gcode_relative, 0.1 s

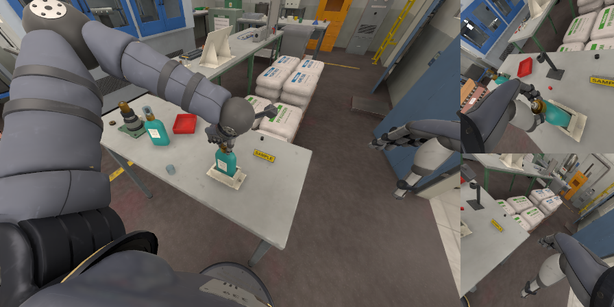R 415 -177 1157, 3 9 -100, 98 17 5, 96, tips 15 -12 123, 21 106 124, 4 106 125, -13 107 122, -28 104 102. L 446 191 1026, 0 0 -100, -67 -74 0, 23, tips 16 -29 124, 24 -67 125, 5 -67 124, -10 -42 57, -22 -42 51. Camera 122 31 1397, 61 27 -74, 40 -92 0

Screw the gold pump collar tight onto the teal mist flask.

T2 G91 G1 X-0.3 Y-0.2 Z0.0 A0.0 B0.0 C-10.8 S8.4
T2 M100 (thumb) 0.3 1.1 1.0
